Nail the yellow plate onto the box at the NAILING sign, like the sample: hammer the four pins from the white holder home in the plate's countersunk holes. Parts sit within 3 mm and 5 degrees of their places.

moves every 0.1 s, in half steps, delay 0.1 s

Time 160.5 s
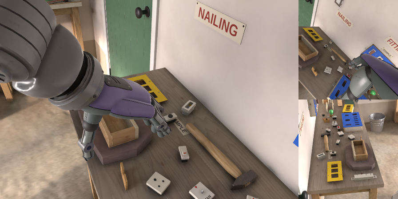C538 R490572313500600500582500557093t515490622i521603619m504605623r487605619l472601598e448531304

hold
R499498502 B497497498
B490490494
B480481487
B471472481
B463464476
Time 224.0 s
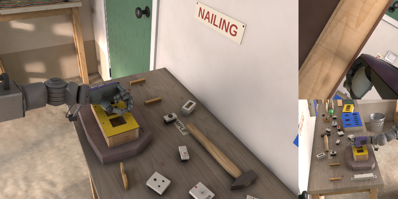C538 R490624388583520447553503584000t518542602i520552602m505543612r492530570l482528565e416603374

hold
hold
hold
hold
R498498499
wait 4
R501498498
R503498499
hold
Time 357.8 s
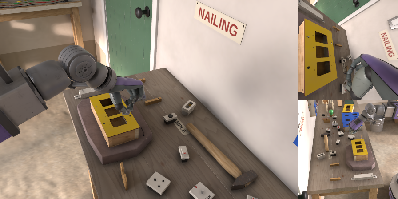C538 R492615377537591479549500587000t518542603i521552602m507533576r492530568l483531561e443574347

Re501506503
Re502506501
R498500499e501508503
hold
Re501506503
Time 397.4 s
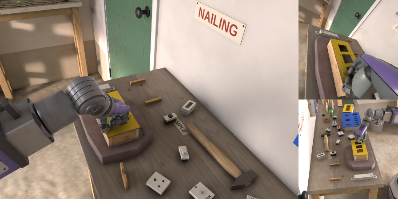C538 R475631378499600501539500592000t517535604i519560604m506536586r491532578l482532570e447587338

Rt500503498i500497499l501500500
Rt501507497i501494497m500499496r500499496l501500497
Rt501509495i501492495m500498496l502499496
Rt500499501i500502501m500500499r500499500l501500499
Rm500501503r500500502l500501502
Rl500501502
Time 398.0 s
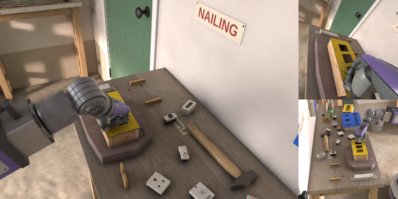C538 R475631378499600500538500592000t518541602i520555602m506535584r492531576l483531567e447587338

Rt500498502l500501502
Rt500498502i499502502l500500502
hold
Rt500499501i499501501
Rt500504501i500497500
Ri501496499
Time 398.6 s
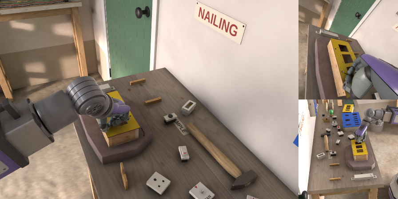C538 R475631378499600500538500592000t518539604i519557603m506536586r492531578l482532570e447587338

R501502498
R501504498i500497499
Rt500501500
Rt500498500i499500500
R500502500t500499499i500497498m500500499r500500499l501500500
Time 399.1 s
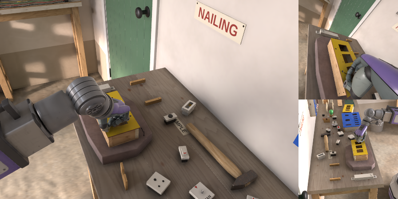C538 R475631377499600500538500592000t518542603i520554603m506536586r492531578l482532570e447587338

Rt500502498i501495497m500499496r500499496l501500497
Rt500504498i501494497m500498496l502499496
R499502497t501505498m500498496r500499496
Ri501495497m500498496r500499496l502499496
Rm500499496r500499496l501499496
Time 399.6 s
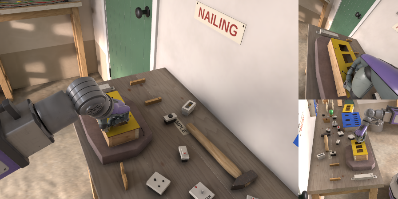C538 R475631378499600500538500592000t517542602i520552602m507534582r492530575l483531566e447587338

Rt501503499i501497498m500499496r500499496l501499496
R501504498t500502500m500499496r500499496l501500497
Rm500499496r500499496l500501499
Ri500498499m500500498r500500497
R500502500
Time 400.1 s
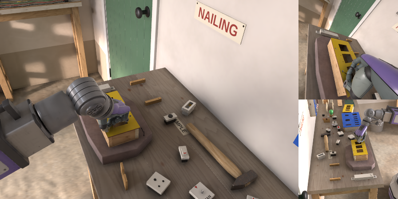C538 R475631378499600500538500592000t518542602i521552601m507533576r492529570l483530561e447588338

Rm500501501
Rl501500502
hold
hold
R501498498m500500501
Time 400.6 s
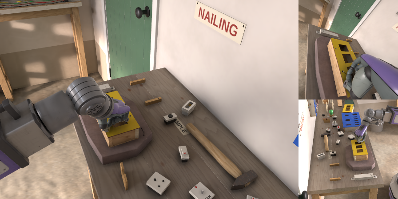C538 R475631378499600500538500592000t517542602i520552601m507534576r492529569l483531562e447588338

Rm500500502r500501500l500501502
R499498497r499501501l500501503
Rm500500502
Rt501502499
hold
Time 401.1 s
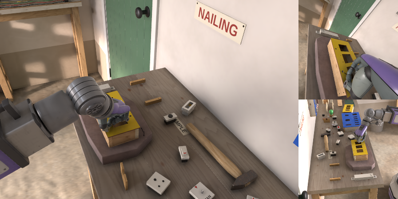C538 R475631378499600500538500592000t517542603i520552602m507533579r491530571l483531563e447587338

hold
Rt501504498i501496498
Rm500500499r500499498l501500500
R500496500t501505497i501495497r500499497
R500492500t501506497m500500498l501500499
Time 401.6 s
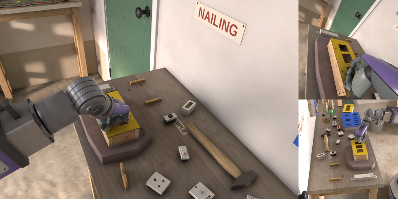C538 R475631378499600500538500592000t517542603i521552602m507533579r491530571l483531563e447587338

R498486499i499495496m500500498r500500496
R499484497t501507496m500500497l501500499
R499484497t502507496i498495497r500500496l501500499
R501486498t502508495i499494496m500499497r500500496l501500499
Ri500493495m500499497r500500496l501500499
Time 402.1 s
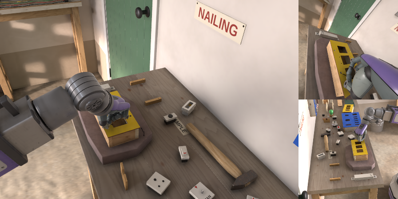C538 R475628378499600500538500592000t517542603i521551602m507533575r492530568l483531560e447585338

Rt502509494r500500496l501500499
Ri502492494m500500497r500500496l500500498
Rt501504497i501497497m500499496r500500496l500500496
Rt501499500i500500499r500499496l500500498
Ri500501499m500500501r500500499l501500502
Rm500501505r499500503l501500505
Rm500501506r499501504l501500506
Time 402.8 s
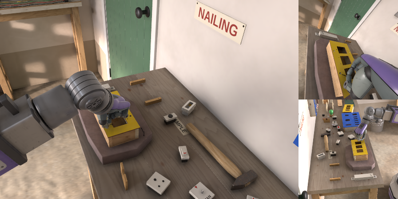C538 R475627378499600500538500592000t517541603i520552601m507532570r492529563l483531556e447584338

Rm500501505r499501503l501500505
Rm500501504r500500502
Rt501504498i501497499r500500501l501500503
R499498497501496498500t501505497i501496498
R498498499499492497500t501501499i500499500m500501504r500501502l500500502
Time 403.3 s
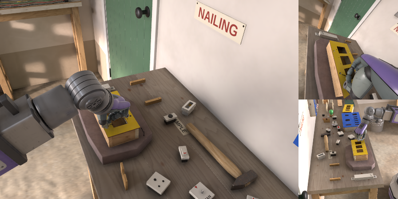C538 R475627378499600500538500592000t517541603i520553601m507533577r492529570l483531562e447584338

R500498500498484499500t500496501i499506502m499502507r500501503l500500502
R502498501500476500500t500493503i498510503m499503508r499502505l499502507
R504500501500470500500r499501503
R503500499501474498500t500496500r499501503
R500500500501482498500t500499499r500500502
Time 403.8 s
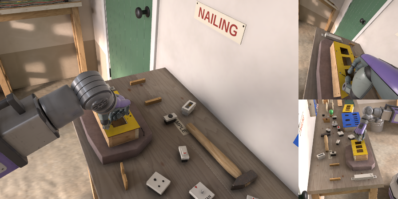C538 R475627378500600500524500597000t517536605i519560604m506536586r491531575l482532568e451584338

R498498499500490500500
Rr500500501l501500502
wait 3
Rt500501500
hold
hold
R499504497
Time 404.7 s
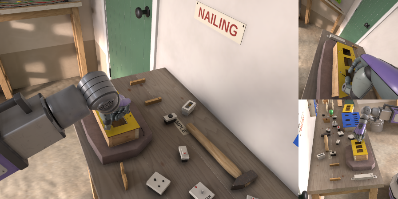C538 R475627378501600500515500599000t517535604i519562604m506537586r491532578l482532570e453584338

R499508497
R501510498
R500508500
hold
hold
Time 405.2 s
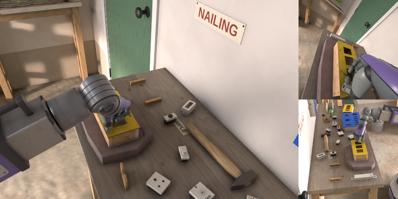C538 R475630378501600500515500599000t517536604i519562604m506537586r491532578l482532570e453586338

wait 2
R499502497
R499504497
R499506497
R499506497
hold
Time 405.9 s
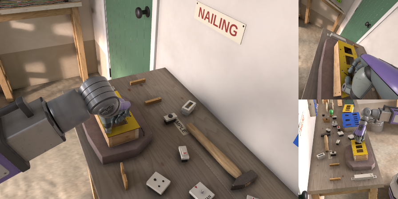C538 R475631378501600500515500599000t517536604i519561604m506537586r491532578l482532570e453587338

Ri499501501
Rt501502499i500498500m500499499r500499498l501500499
Rt501505497i501496498m501498496r500499496l501499497
Rt501506497i501494498l502499496
Rt500498501i500501501m500501502r500500501l500501502
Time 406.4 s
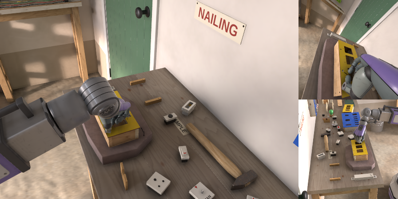C538 R475631378501600500515500599000t518539602i519559602m506535584r491531576l482531568e453587338

R500500500m500501503l500501502
R499498497i499504503
Rl500501502
R499500497t500498502i499503503
Rt500499501
hold
Rt500502500i500500501
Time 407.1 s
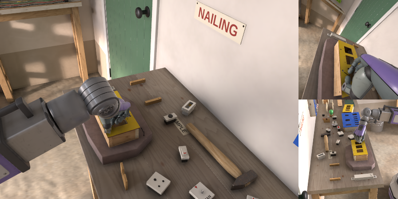C538 R475631378501600500515500599000t518536604i519559604m507536586r491531579l482532571e453587338

Rt499505500i500496500
Rt500505500
Ri501496499
Ri500496499
hold
R500502500t500501501
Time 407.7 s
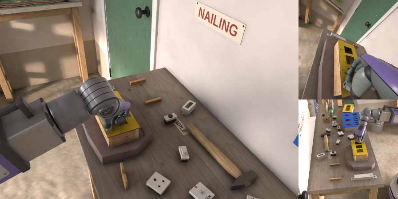C538 R475631378501600500515500599000t518541603i520554603m507536586r491531579l482532571e453587338

Rt500502501
hold
hold
Rt500502500i500499499
Rt501500499i501497498r500500499l501500500
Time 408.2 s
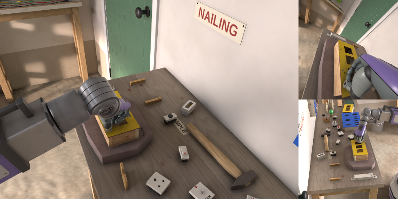C538 R475631378501600500515500599000t517542604i520554603m507536586r491531579l482532571e453587338

Rt501505496i502493495m500499497r500499496l501499497
Rt502509493i503489492m500498496l502499496
R499502497t501511493i502489492m500498496r500499496
Rt501509495i501491494m500498496r500499496l502499496
Rt500506497i501494497m500498496r500499496l501499496
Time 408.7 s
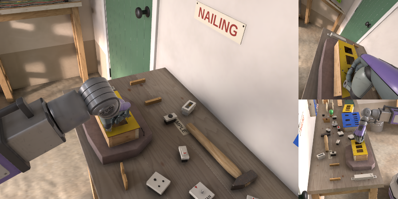C538 R475631378501600500515500599000t518542602i520551601m507534582r491530575l483531566e453587338

Rt500502499i500497499m500499496r500499496
Rr500499496l500500499
Rm500501499r500500497l500501501
Rm500501501r500500499l500501502
R499504497
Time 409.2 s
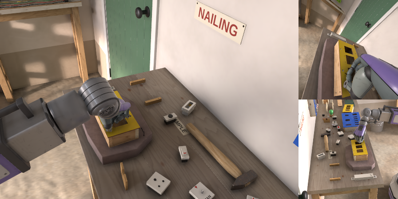C538 R475631378501600500515500599000t517542602i520552602m507533578r492529571l483531563e453587338

Rm500501502
R501502498l500500502
Rr500501500
hold
hold
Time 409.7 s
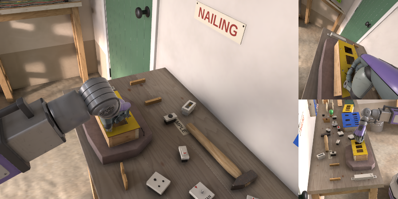C538 R475631378501600500515500599000t517542602i520552602m507534580r492530572l482531564e453587338

hold
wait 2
R499496497
R499492497
R498486499
R498482499502502501500
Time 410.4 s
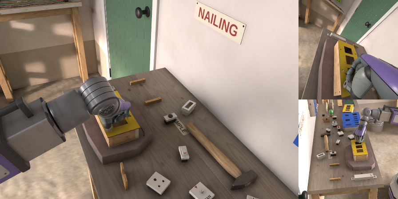C538 R475630378501600500515500599000t517542603i520551602m507534580r492530572l482531565e453587338

R501482498
R501484498
Rt501504498
R498494499t501505498i501497498r500499499
Rt501505497i501496497m500499499r500499498l501500500
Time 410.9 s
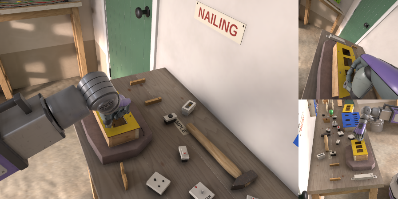C538 R475627378500600500516500599000t517541603i520551602m507534580r492530572l482531565e453584338

Rt501506497m500499498r500499497l501500499
Rt502506496i501495496r500500497
Rt502507496m500500498r500500497l501500498
Rt502505497i501496497m500499496r500499496l501500497
Rt501501500i500500499m500499496r500499496l501500497
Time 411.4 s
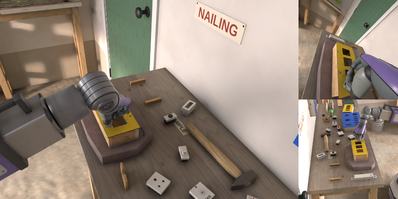C538 R475627378500600500516500599000t517542603i520551601m507533578r492530570l483531562e453584338

Rt501500500m500500498r500500497l501500499
Ri500500499m500500501r499501499l501501501
Rm500501502r499501501l501501503
R499492497m500501503
R499482497r500500501
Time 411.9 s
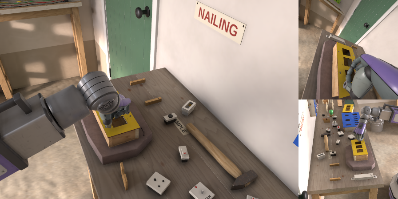C538 R475627378500600500516500599000t517541603i521552601m507533576r492530569l483531561e453584338

R504464498499502502500
R508446498499506502500l501500502
R519440496500514500500
R532446495500526500500
R545458494500534500500
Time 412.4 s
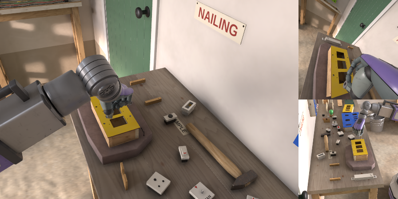C538 R478616378500600500522500597000t517541603i521552601m507534578r492530570l483531563e454576338

R551464495500538500500t501502499
R552466494501538498500
R550468492500538500500i499498500
R550468492498538499500
R552466494498538499500
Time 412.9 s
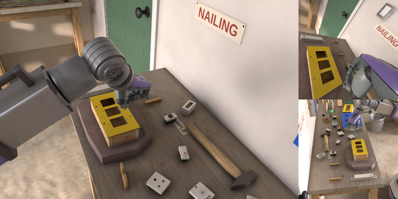C538 R490608377499600500552501585000t518541603i520552602m507534578r492530570l483531563e459568339

R545470494499532497500t500502499
R534476496501526498500
R521484497501518498500
Ri501499499
R502498497
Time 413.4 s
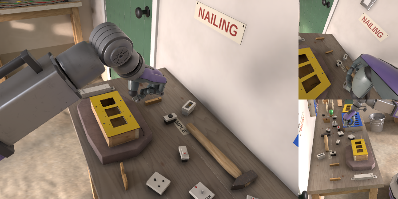C538 R499602376500600500570500571000t517541603i520552602m507534578r492530570l483531563e462562342

hold
Ri500499499
R498498499
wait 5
R499500497e500500500
hold
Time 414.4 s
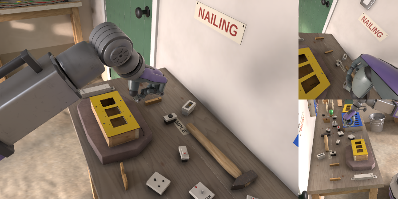C538 R499602376500600500570500571000t517541603i520552602m507534578r492530570l483531563e462562342

hold
Re500498500
Re499496502
Re497494501
Re498498499
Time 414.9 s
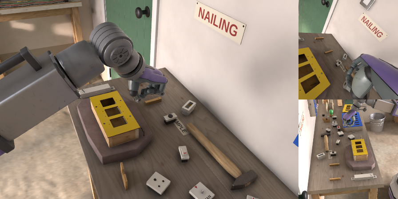C538 R499602376500600500570500571000t517541603i520552602m507534578r492530570l483531563e462562342

Re500498500
Re500494500
Re498492499
Re498494499
Re498494499
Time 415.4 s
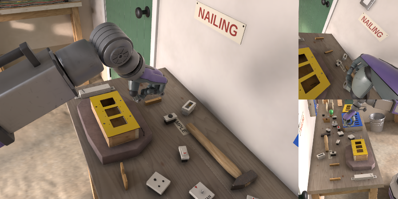C538 R499603376500600500570500571000t517541603i520552602m507534578r492530570l483531563e462560342

Re500494500
Re500492500
Re500492500
Re500492500
Re500492500
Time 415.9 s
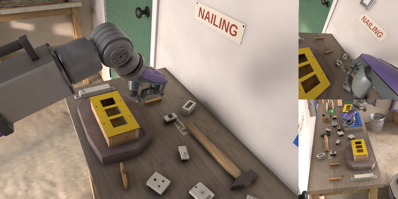C538 R499603376500600500570500571000t517541603i520552602m507534578r492530570l483531563e461558341

Re500492500
Re499494502
Re499494502
Re499494502
Ri500498499e499494502
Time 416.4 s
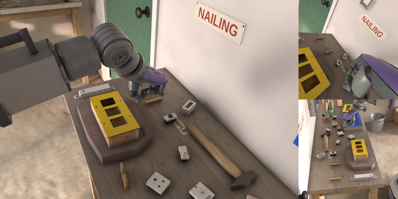C538 R499603376500600500570500571000t517541603i520552602m507534578r492530570l483531563e461557341

Re499494502
hold
Re500494500
R499496497i500499499
Re499492502
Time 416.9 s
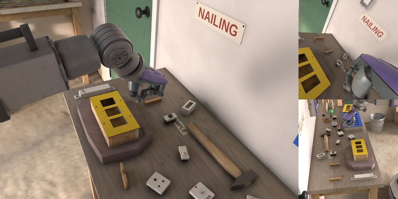C538 R499603376500600500570500571000t517541603i520552602m507534578r492530570l483531563e461556341

hold
hold
hold
hold
hold
R490498508
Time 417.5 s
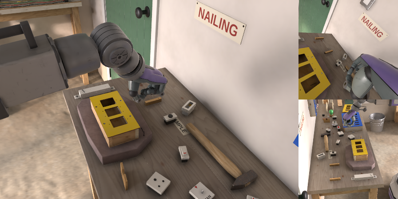C538 R499603376500600500570500571000t517541603i520552602m507534578r492530570l483531563e461555341

R480498520t501500500i500501500m500500502r499500501l500501502
R462500540t500497501i499505502m499501505r499501503l500500504
R447502556500502500500t500495501i499508502m499501506l500500505
R431504572t500495501i499507502m500501506r500501503l500500505
R424502579500502500500t500497500m500501503r500501503
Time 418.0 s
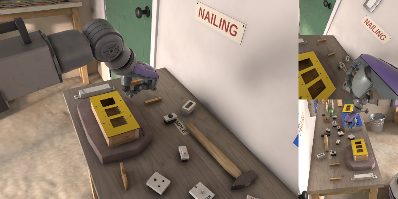C538 R493603383500600500570500571000t517538604i519557603m506535582r491531573l482531566e455555347

R423502581500502500500m500501503
R425502582502502501500m500501502r500500502l501501502
R423504584502502501500
R423504581502502501500
R423504581500502500500l500501501
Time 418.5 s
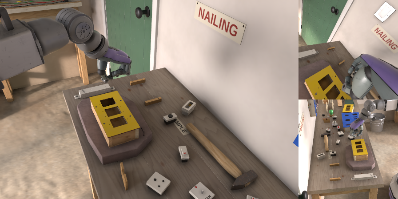C538 R474604404500600500572500569000t517536604i519561604m507536587r491531578l482531570e439556364

R423502581500502500500
R425502582502502501500
R423504581502502501500
R423504581502502501500
R423508581
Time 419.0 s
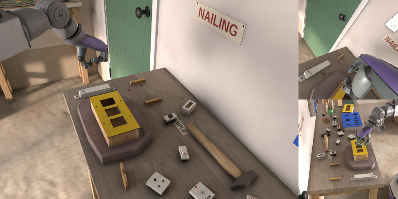C538 R455606425500600499573500568000t517536604i519561604m507536587r491531578l482532570e424557382

R431524572502502501500
R440544561
R461566541
R479582522500500500500
R491590506
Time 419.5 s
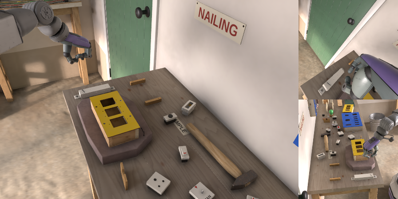C538 R440614442500600500574500567000t517536604i519561604m507536587r491531578l482532570e411564398

R498590499
R499588497
R501580498
R501562498
R501540498
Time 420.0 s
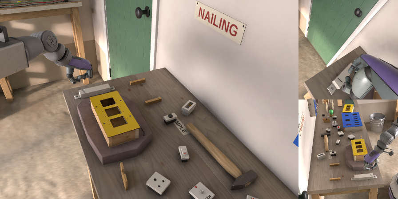C538 R438637443500600499574501567000t517536604i519561604m507536587r491531578l482532570e410583399

R499520497
hold
R499498497
hold
hold
hold
